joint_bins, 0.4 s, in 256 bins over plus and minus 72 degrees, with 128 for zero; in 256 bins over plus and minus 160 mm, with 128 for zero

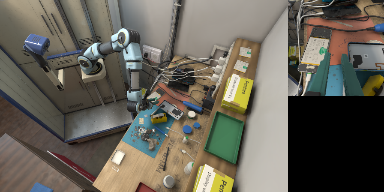R joints 34 52 -44 107 -97 -86 -152, 533 -505 78, 66 40 -64, 51 -86 -1, 22. Torso joints 588. Camera 317 -1052 970, 14 56 -82, 96 -28 -3

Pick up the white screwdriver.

132 134 127 119 127 131 132 69 128
